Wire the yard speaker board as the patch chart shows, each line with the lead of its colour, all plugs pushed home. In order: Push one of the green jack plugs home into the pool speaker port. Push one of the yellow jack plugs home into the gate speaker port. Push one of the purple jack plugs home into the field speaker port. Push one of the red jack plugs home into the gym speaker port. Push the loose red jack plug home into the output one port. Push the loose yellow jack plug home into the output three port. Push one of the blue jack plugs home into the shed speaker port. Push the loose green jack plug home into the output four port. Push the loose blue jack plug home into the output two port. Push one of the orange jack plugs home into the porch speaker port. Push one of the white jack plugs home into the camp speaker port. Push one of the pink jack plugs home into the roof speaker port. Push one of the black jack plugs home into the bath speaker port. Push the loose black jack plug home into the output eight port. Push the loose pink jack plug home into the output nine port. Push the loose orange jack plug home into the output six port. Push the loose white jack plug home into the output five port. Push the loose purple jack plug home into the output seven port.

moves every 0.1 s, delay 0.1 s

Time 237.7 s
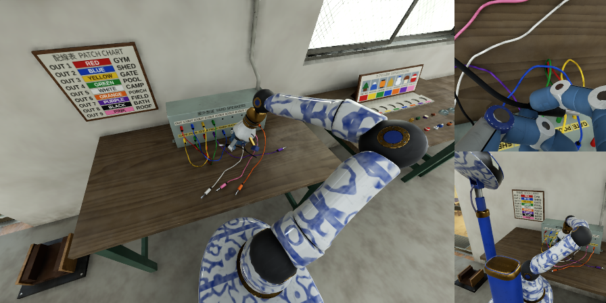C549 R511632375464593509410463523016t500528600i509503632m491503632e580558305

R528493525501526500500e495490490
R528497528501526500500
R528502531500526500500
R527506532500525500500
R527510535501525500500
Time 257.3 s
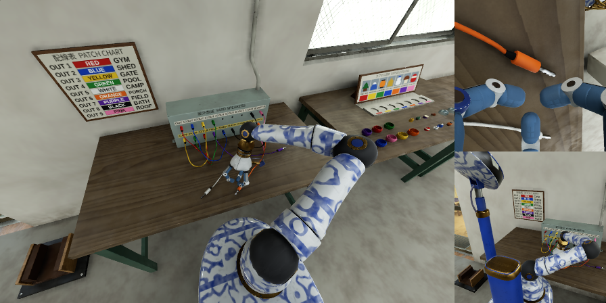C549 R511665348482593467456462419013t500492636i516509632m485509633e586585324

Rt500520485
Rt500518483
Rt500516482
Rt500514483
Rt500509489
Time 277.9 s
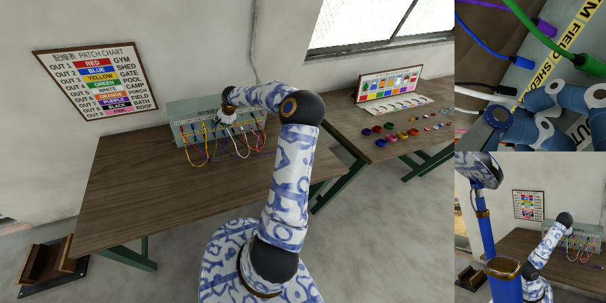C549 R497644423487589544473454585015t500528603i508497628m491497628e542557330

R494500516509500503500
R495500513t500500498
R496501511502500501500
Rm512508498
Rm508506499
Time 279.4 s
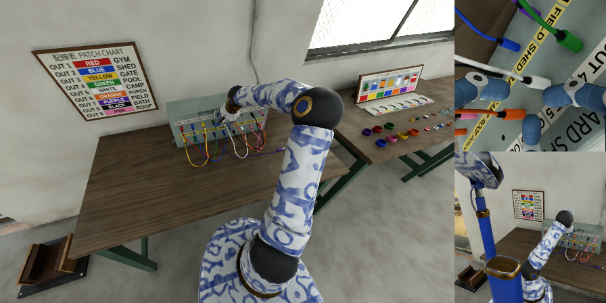C549 R503633419479585549464447576030t500469636i516510633m484510633e552552321

R541491482495470497500t500512497
R543494482495468497500t500511497e555530495
R543495482495468497500e546532497
R543496482496468496500e535529499
R542496481496468495500e525525501
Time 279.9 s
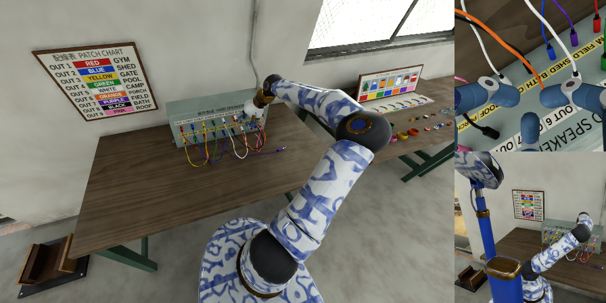C549 R525629409462589525424455546020t500482633i515509633m484509633e578565318

R541495481496468495500
R538495482497470495500
R529496486498477496500
R520498490498484497500
R511499495499491498500
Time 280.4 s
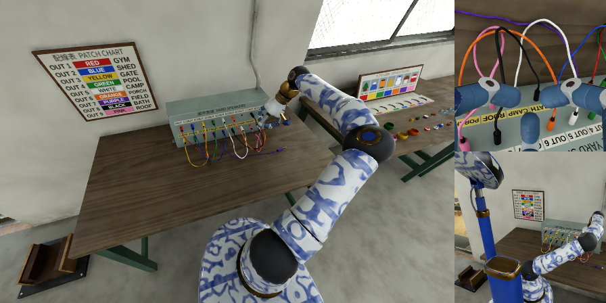C549 R542627400462592504408462507020t500482633i515509633m484509633e584572319

hold
hold
hold
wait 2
B500493500
B500481500
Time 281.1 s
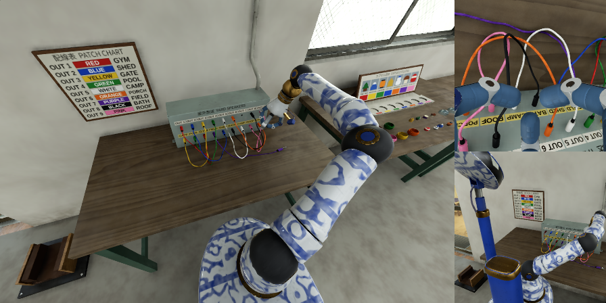C549 R543627400463593503407463505020t500482633i515509633m484509633e585572319

B499469500
B499462499
B499459499
B500462500
B500469500
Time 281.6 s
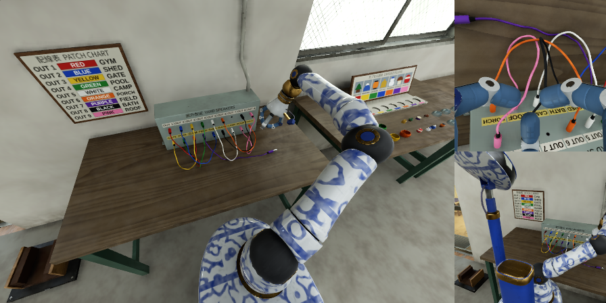C549 R543627400463593503407462505020t500482633i515509633m484509633e585573319

B500479500
hold
hold
R498500500500500500500
R500500500
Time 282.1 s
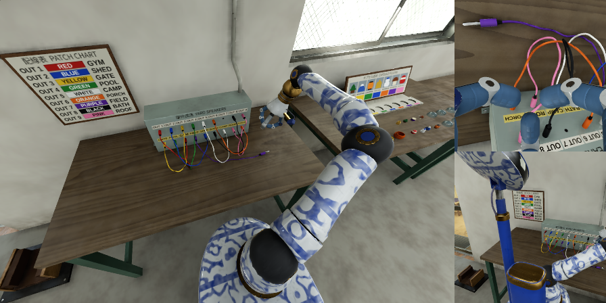C549 R543627400462593503407462505020t500482633i515509633m484509633e584573319

hold
hold
R501508501500494500500
R504518502500487500500
R506529504499479500500
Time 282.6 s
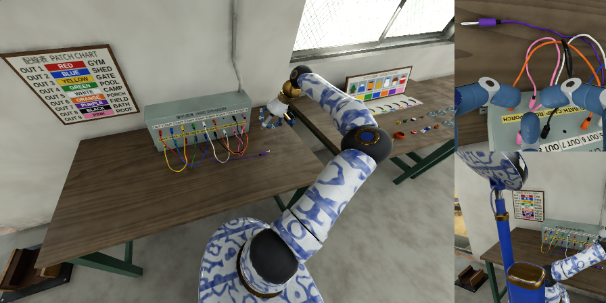C549 R544629400462592500408462499020t500482633i515509633m484509633e584576321

R507537505499473499500
R507542506500471499500
R507544505500472499500
R505545503500479499500e494530518
R503544502500487499500e498527511
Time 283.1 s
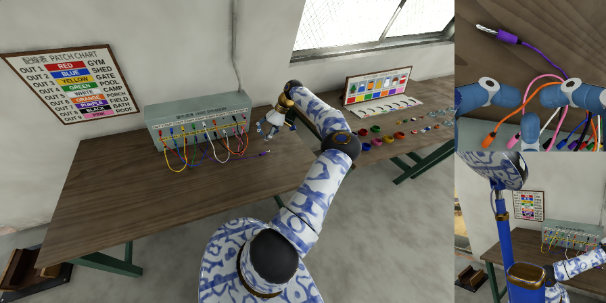C549 R547651402467592482419462455020t500482633i515509633m484509633e580592334

R502536501
R501526501501498499500
R500514500
R500504500500500500500
R500500500
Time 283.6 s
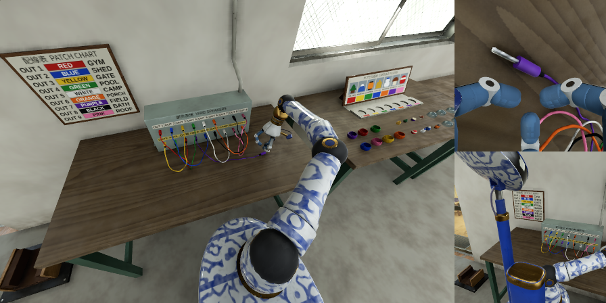C549 R548666402469593479423463448020t500482633i515509633m484509633e580598335

hold
hold
hold
R500499500
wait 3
Rt500509506
Rt500514500
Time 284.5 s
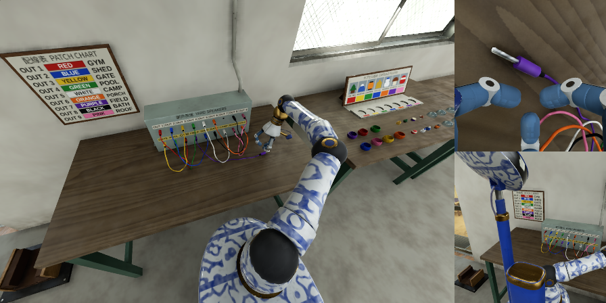C549 R548665402469593479423463448020t500482633i515509633m484509633e580598336

Rt500520491
Rt500521487
Rt500520485
Rt500518483
Rt500516482
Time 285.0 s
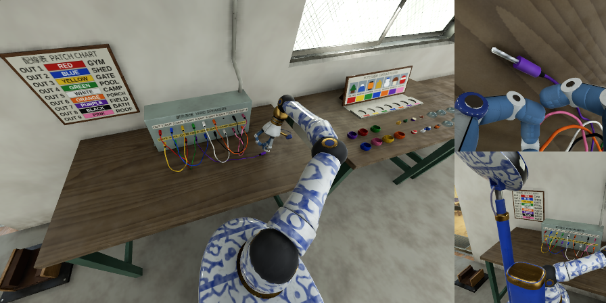C549 R548665402469593479423463449015t500511622i515509633m484509633e580598336

Rt500514483
Rt500509489
hold
hold
R503506495500505500500
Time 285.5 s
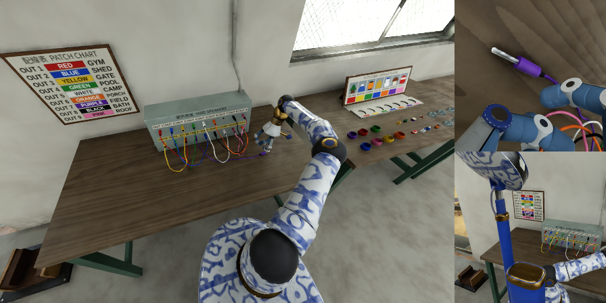C549 R548665402469593479423463448026t500527602i515509633m484509633e580598336

R506514492500510500500
R507518491500510500500t500500501
R505519493500508500500
R503517497
R501514499
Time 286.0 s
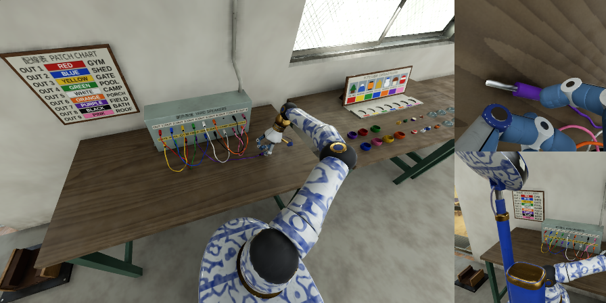C549 R550674399466593484416463460027t500528603i515509633m484509633e586600331

R500509500t500500498
Rt500500497
R500500500500501500500
Rt500500499
hold
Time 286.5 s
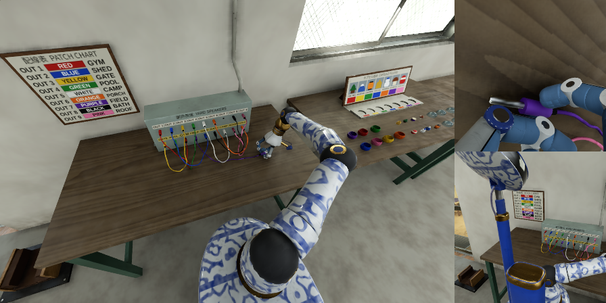C549 R550677399466593484416463461027t500528600i515509633m484509633e586601331

Rt500500501i493495502m508496502
Rt500500502i491494499m509495500
Ri489493494m511494495
Ri487493490m513493490
hold
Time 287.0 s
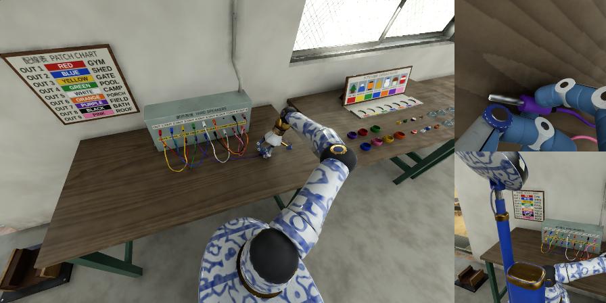C549 R550676399466593484416463461020t500528602i512505634m488505634e586601331

Rt500500499i487497492m512497492
Rt500500498i488499493
hold
hold
hold
R500494491500499500500e507496492
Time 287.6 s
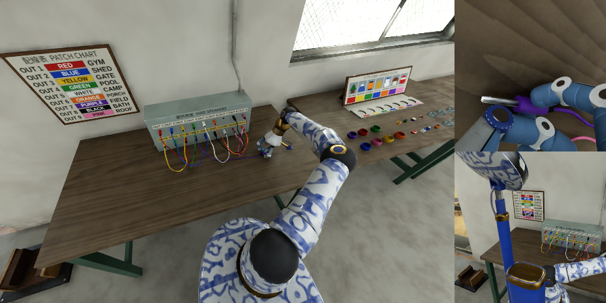C549 R550677399466593484416463461019t500528600i512502633m488503633e586601331

R499488482500497500500e513492484
R496490472500495500500
R489495466500492500500
R484498464500490500500
R482499464500489501500
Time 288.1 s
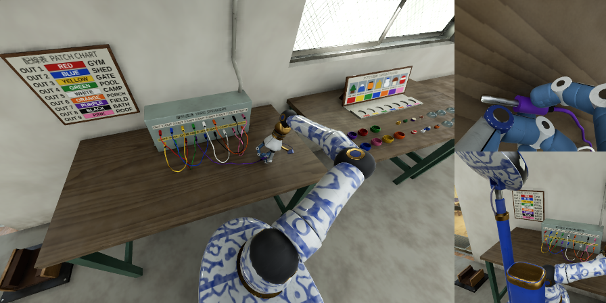C549 R546673384469593481421464451019t500528600i512502633m488503633e593595321

R479500466499489501500
R478502470499489500500
R483507479499492500500e502502498
R490511488499495501500
R496508495
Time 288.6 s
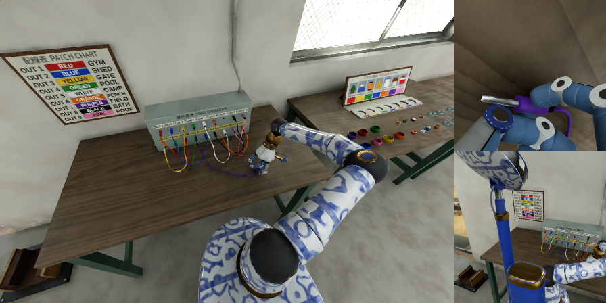C549 R537676370472593476430463439019t500528600i512502633m488503633e595594318

R499503498
hold
R500500500
hold
hold
hold
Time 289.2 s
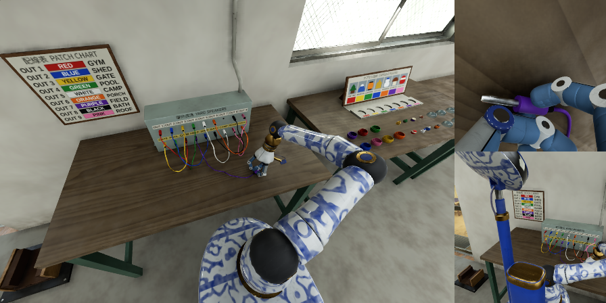C549 R537677369471593476430462439019t500528600i512502632m488503633e595594318

R500501501
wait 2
Rt500500501i491498495m509498495
R500500500t500500501i497500498m503500498
R500499500t500499500i501500500m499500500
Ri501501500m499501500
R500499500t500498500i502501500m498501500
R500497500t500497501i502502500m498502500
R500489500t500485514i504504500m496505500
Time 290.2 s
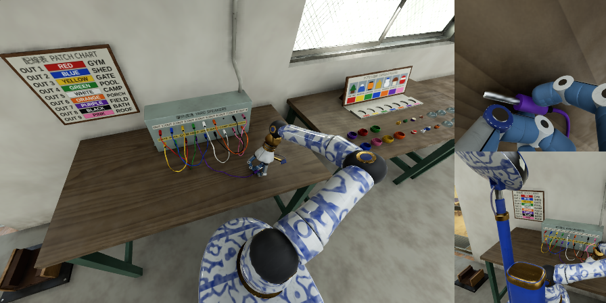C549 R537676369471593476430462439021t500526601i514503633m485504633e595594318

R499480500500501500500t500471523i507508500m493508500
R500473500501506499500t500469524i505507500m495507500
R501472500501512499500t500472518i502504500m498504500
R502480499501520499500t500481510i499501500m501500500e504483483
R503490500501527498500t500488506i497499500m503499500e504484481
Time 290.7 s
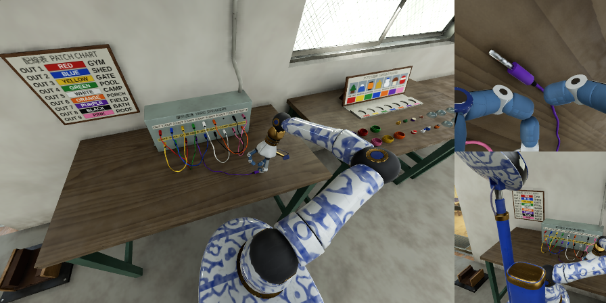C549 R537664370469594483420465452022t500488629i519510633m480511633e596585312

R503494500501529497500e502481481
R503495501501530497500t500497502m502499500
R503495501501530497500
R502495500501530497500t500499500
R502495500500530497500t500499500
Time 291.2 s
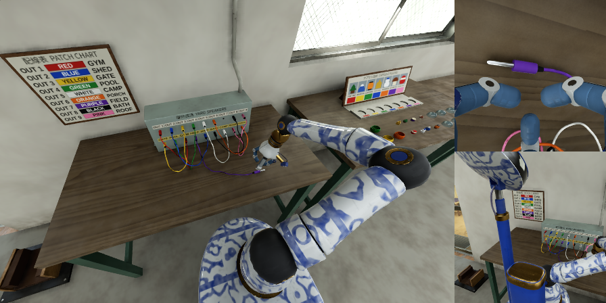C549 R539661371471596501404471503022t500482633i517509633m483510633e594572303

R502495501500530498500
R502495501500530498500e484475492
R502495500499530498500e481476494
R501496500499530498500e478475496
R501497500499530499500e475476497
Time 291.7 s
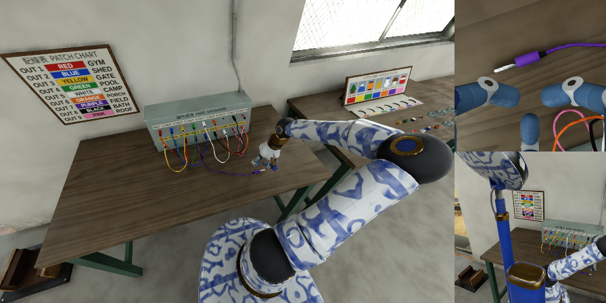C549 R540659371479597513418475551022t500481633i517509633m483510633e586560299

R501498499500530500500
R500499499500530500500
R499500498501530500500
R499500498502530501500
R499501497502530501500
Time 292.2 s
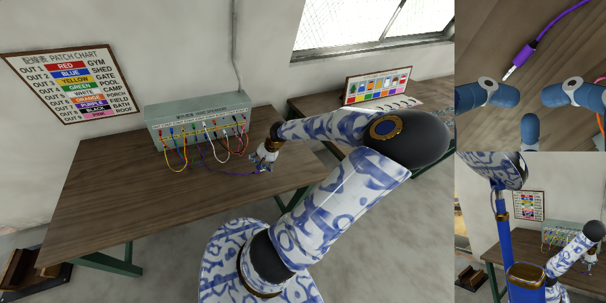C549 R541658371491597523464475590022t500481633i517509633m483510633e567545298

R498502497503530501500
R497503497504529501500
R497503496504529501500e466489503
R498503496504530500500e467492504
R498503497503531500500
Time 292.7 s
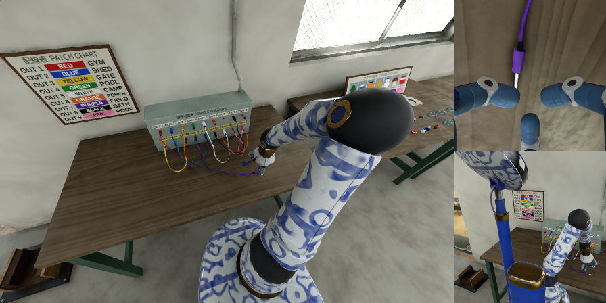C549 R540661369506595530518470594022t500481633i517509633m483510633e548538299

R497503497503530500500
R497503497503530499500
R497503497503530498500
R497505497503528498500
R498510498502520499500
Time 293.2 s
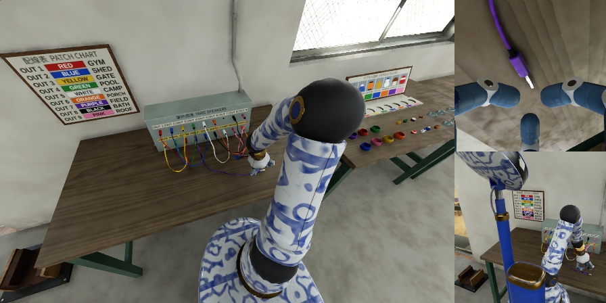C549 R539663367524593526563464569022t500481633i517509633m483510633e536538304

R499513499501512499500
R500509500501506499500
hold
hold
hold
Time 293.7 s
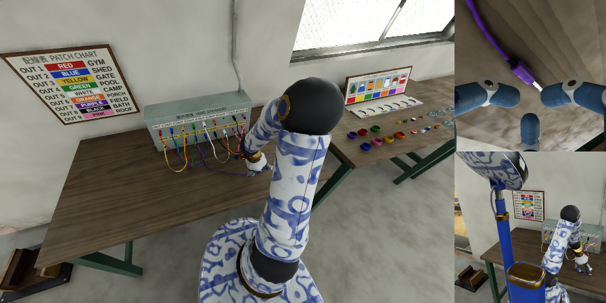C549 R539666367528593525570463560022t500481633i517509633m483510633e535540308

Rt500506504
Rt500510505
Rt500517497
Rt500521488
Rt500521486
Rt500519485
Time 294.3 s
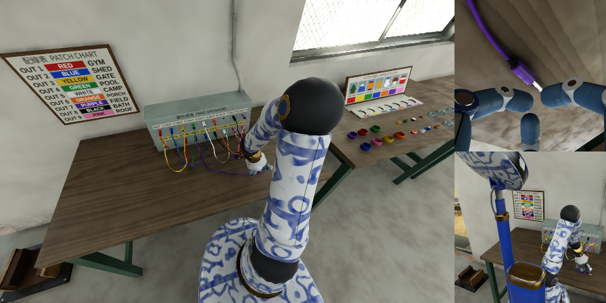C549 R539666367528593525570463561011t500501629i517509633m483510633e535540308

Rt500517483
Rt500516481
Rt500513484
hold
hold
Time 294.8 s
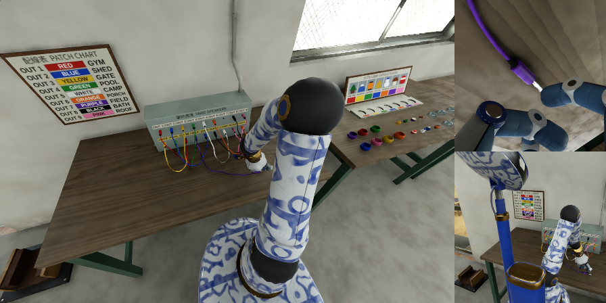C549 R539666367528593525570463561026t500525606i517509633m483510633e535540308

R497503500500504500500
R493505500500509500500
R491506500499512501500t500500501
R490507500499512501500
R490508500500512500500
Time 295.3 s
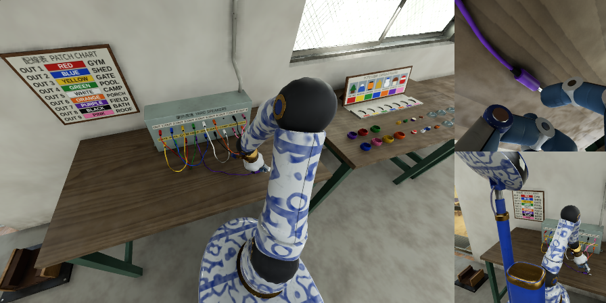C549 R536669367531593520578464551029t500529602i517509633m483510633e533542313

R490508500500512500500
R492510500500511501500t500500498
R494513501500508501500t500499498e499510515
R497514500500505500500e500509513
R499512500
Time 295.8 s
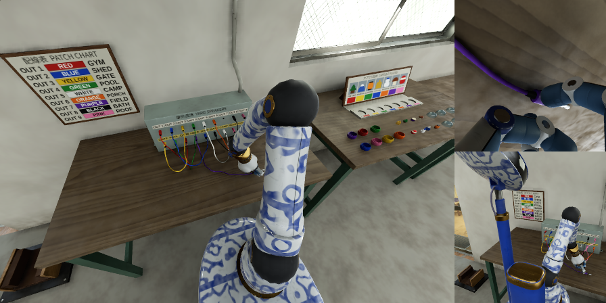C549 R532675367534593513586464535029t500528601i517509633m483510633e531547320

hold
R500502500t500501501
hold
Rt500501502
Rt500500501i492496502m508496502
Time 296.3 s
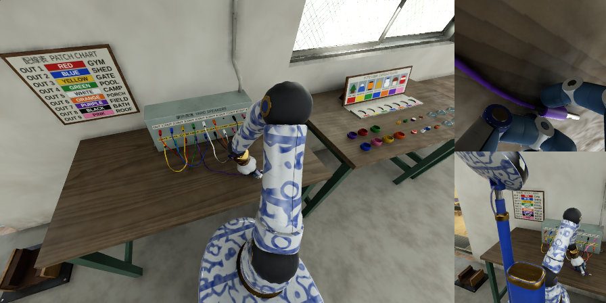C549 R532677366534593513587464534029t500528602i517509633m483510633e530548322

Ri492496501m508495501
Rt500500498i489494496m511494496
Ri488493491m512492491
Ri488493490m513493489
Ri487494489m513494489
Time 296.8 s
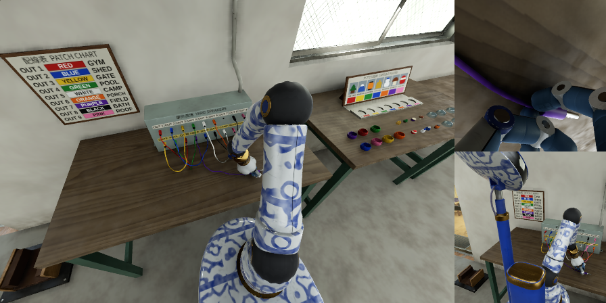C549 R532677366534593513587464534015t500529601i509503631m491503631e530548322

Ri486497488m514497488
Rt500500501i486499489m514499489
hold
Rt500500502i487500491m514500491
hold
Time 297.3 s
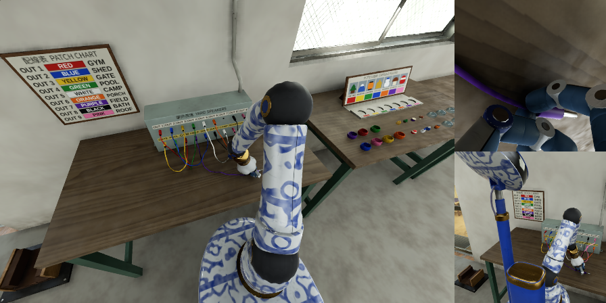C549 R532677366534593513587464534014t500529602i508500629m492500629e530548322

hold
R500490500500498500500
R500480500500496500500
R499471499501492499500
R497466499501488499500
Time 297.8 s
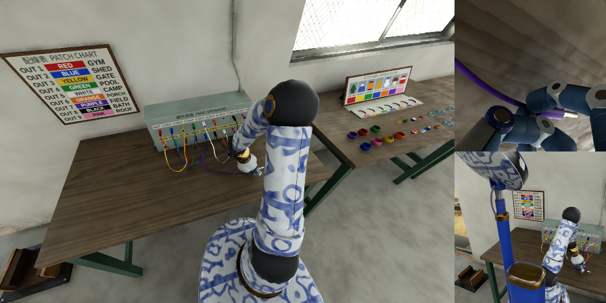C549 R532669367533593516584463540014t500529603i508500629m492500629e531543315

R494464498500483499500
R490464498500478499500
R488466498500476500500
R488467500499476500500
R488468504499475499500
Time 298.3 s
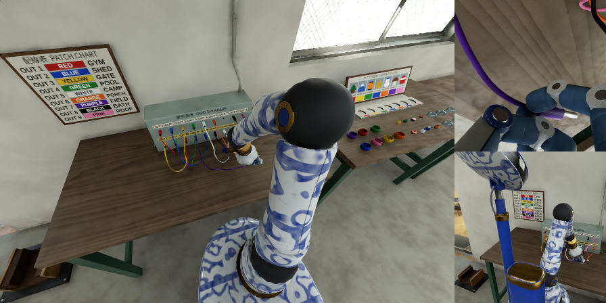C549 R526650366524593529562462569014t500529603i508500629m492500629e531534294

R487470507499475499500
R486471510499475500500
R486473514500474500500
R485475517500474500500
R485477520500474499500
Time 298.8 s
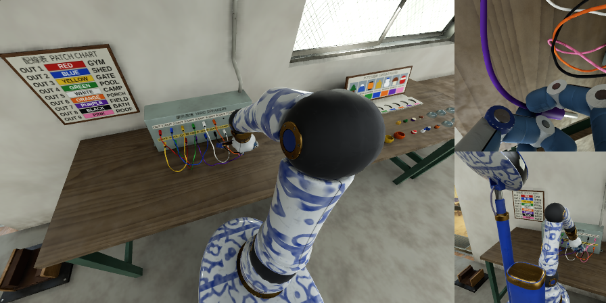C549 R518635373509593536523463590014t500529603i508500629m492500629e529532284

R484484525500474499500
R484493530500475500500e517505526
R484504536500477500500
R485513539500479500500
R485521538500483500500
